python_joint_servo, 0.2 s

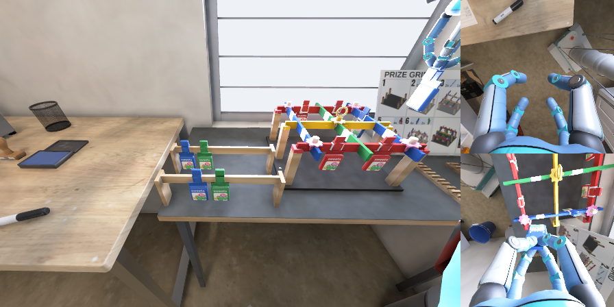R joints 84 126 -100 107 -75 75 -101, 246 -627 1080, 0 0 -100, 8 -100 0, 6, tips 0 -9 123, 10 0 122, 0 10 123, -10 0 123. L joints 84 78 -78 126 -81 82 -22, 366 283 1082, 0 0 -100, 6 -100 0, 48, tips 0 31 123, 31 0 123, 0 -31 123, -31 0 123. Torso joints 534. Base. Head -32 38. Camera 149 -46 1140, 67 -42 -62, -53 -85 0
right.servo_j([1.460, 2.193, -1.747, 1.861, -1.307, 1.306, -1.762])
right.gripper.move(0.006)
right.move_thumb(0.000, -0.009, 0.123)
right.move_index(0.010, 0.000, 0.122)
right.move_middle(0.000, 0.010, 0.123)
right.move_ring(-0.010, 0.000, 0.123)
left.servo_j([1.468, 1.367, -1.355, 2.200, -1.418, 1.426, -0.380])
left.gripper.move(0.048)
left.move_thumb(0.000, 0.031, 0.123)
left.move_index(0.031, 0.000, 0.123)
left.move_middle(0.000, -0.031, 0.123)
left.move_ring(-0.031, 0.000, 0.123)
torso.move(0.534)
base.move(0.000, 0.000, 0.000)
head.move(-0.557, 0.663)

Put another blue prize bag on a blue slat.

right.servo_j([1.390, 2.136, -1.869, 1.787, -1.308, 1.123, -1.940])
right.gripper.move(0.000)
right.move_thumb(0.000, 0.006, 0.114)
right.move_index(-0.009, 0.000, 0.109)
right.move_middle(-0.001, -0.011, 0.109)
right.move_ring(0.011, -0.001, 0.109)
left.servo_j([1.467, 1.367, -1.356, 2.199, -1.418, 1.426, -0.381])
left.move_index(0.031, 0.000, 0.124)
